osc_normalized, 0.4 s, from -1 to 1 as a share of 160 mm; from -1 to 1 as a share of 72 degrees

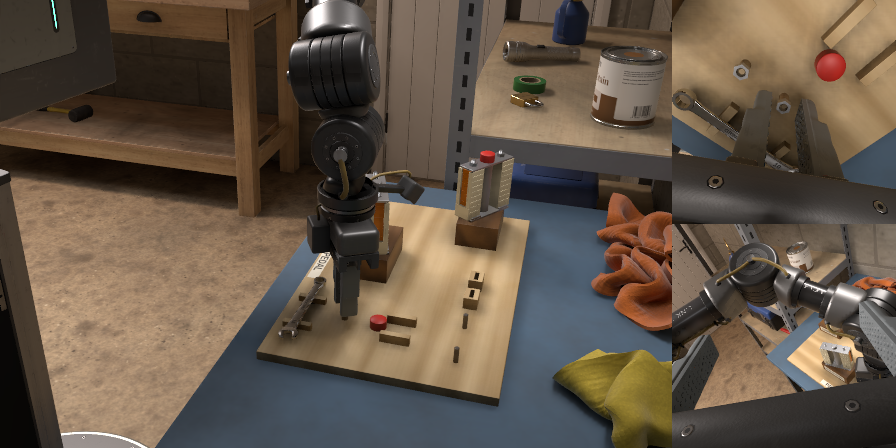R 399 -36 497, 36 90 -23, 91 -40 -15, 110. L 577 76 40, 0 0 -100, 69 -72 0, 20. Base. Camera 963 -623 558, -44 77 -46, 87 50 1

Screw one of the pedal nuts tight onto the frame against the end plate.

[0.000, 0.000, 0.000, 0.000, 0.000, 0.000, -1.00, -0.001, -0.001, -0.011, 0.000, 0.000, 0.000, 0.63, 0.000, 0.000, 0.000]
